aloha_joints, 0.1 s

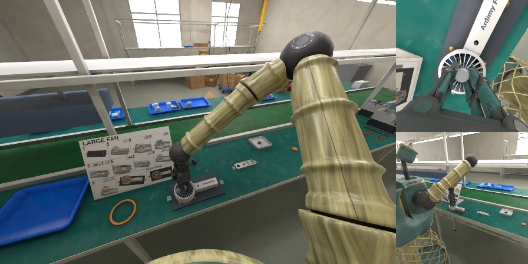R joints 126 20 45 129 -77 -47 -13, 515 -15 62, 0 0 -100, -97 -25 0, 26. Torso joints 544. Head -10 36. Camera 135 -16 659, 80 -15 -58, -18 -98 0
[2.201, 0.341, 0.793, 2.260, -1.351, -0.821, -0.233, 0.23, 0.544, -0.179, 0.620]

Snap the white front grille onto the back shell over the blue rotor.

[2.189, 0.332, 0.779, 2.259, -1.379, -0.803, -0.215, 0.16, 0.543, -0.177, 0.620]
